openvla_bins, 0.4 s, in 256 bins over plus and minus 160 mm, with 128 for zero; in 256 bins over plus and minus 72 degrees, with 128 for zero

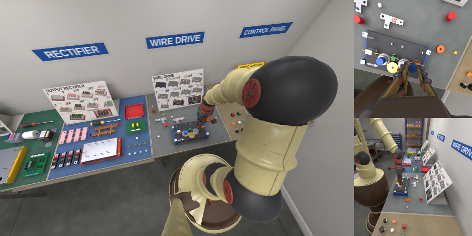R 172 42 844, 1 50 86, 86 -44 25, 24. Base. Camera 1730, 0 -51 -86

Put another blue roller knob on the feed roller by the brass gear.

107 148 128 128 127 126 29 128 128 128
